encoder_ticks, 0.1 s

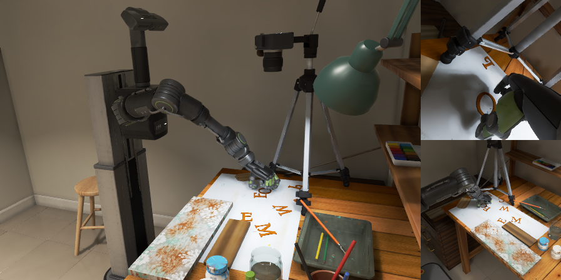R joints 113 22 36 92 63 31 -93, 573 -54 770, -1 0 -100, 100 8 -1, 33, tips 18 17 99, 19 83 98, 6 50 71, -12 47 64, -26 44 58. Torso joints 711. Camera 798 -1147 1310, -35 89 -29, 93 36 -5
3330,2303,2454,3098,2764,2400,993,33,18,17,99,19,83,98,6,50,71,-12,47,64,-26,44,58,711

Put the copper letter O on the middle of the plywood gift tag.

3319,2299,2453,3089,2753,2397,1003,34,18,17,99,18,83,99,6,50,71,-12,46,64,-26,44,59,711
